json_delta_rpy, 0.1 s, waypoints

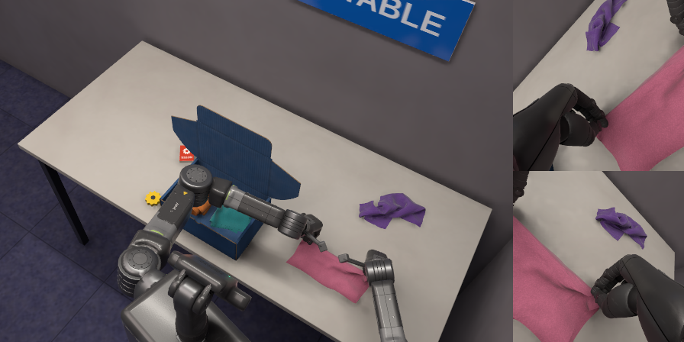R 588 -119 847, -7 -2 -100, 92 39 -7, 0, tips 14 52 119, 19 56 125, 4 57 126, -12 51 122, -27 53 110. L 541 83 846, -7 -1 -100, -100 -5 7, 0, tips 13 -53 119, 22 -48 123, 4 -58 126, -13 -50 122, -28 -52 109. Base. Camera -176 -316 2297, 44 40 -81, 71 -70 4

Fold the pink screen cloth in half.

{"right": {"position": {"x": 12.2, "y": 0.9, "z": -13.3}, "rotation": {"roll": -0.7, "pitch": 0.4, "yaw": -0.1}, "thumb": {"thumb_x": 5.5, "thumb_y": 18.0, "thumb_z": -10.8}, "index": {"index_x": 0.2, "index_y": -18.0, "index_z": -7.7}, "middle": {"middle_x": 0.8, "middle_y": -9.9, "middle_z": -5.0}, "ring": {"ring_x": 0.0, "ring_y": 1.5, "ring_z": 0.0}, "little": {"little_x": 0.1, "little_y": 0.0, "little_z": 0.0}}, "left": {"position": {"x": 11.1, "y": 5.0, "z": -14.2}, "rotation": {"roll": 0.0, "pitch": 1.0, "yaw": 0.2}, "thumb": {"thumb_x": 5.6, "thumb_y": -17.4, "thumb_z": -10.3}, "index": {"index_x": -2.0, "index_y": 9.8, "index_z": -4.9}, "middle": {"middle_x": 0.6, "middle_y": 11.2, "middle_z": -5.4}, "ring": {"ring_x": 0.0, "ring_y": -0.9, "ring_z": 0.0}, "little": {"little_x": 0.1, "little_y": -0.2, "little_z": 0.0}}, "base": {"forward": 0.0, "left": 0.4, "turn_left": 0.0}}
